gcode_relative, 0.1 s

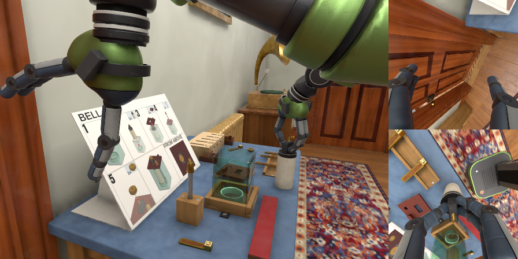R 438 -179 138, -2 1 -100, -96 27 2, 12, tips 0 -16 146, 12 13 147, -12 14 147. L 563 434 292, 65 29 -71, -64 -29 -71, 126, tips 0 75 145, 12 -74 147, -12 -74 147. Base. Camera 230 579 378, 58 -77 -26, -80 -61 1

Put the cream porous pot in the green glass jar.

T1 G91 G1 X0.0 Y0.0 Z0.0 A0.0 B0.0 C0.0 S0.0
T1 M100 (thumb) 0.0 6.4 -5.0
T1 M100 (index) 0.0 -5.4 -3.3
T1 M100 (middle) 0.0 -5.5 -3.3
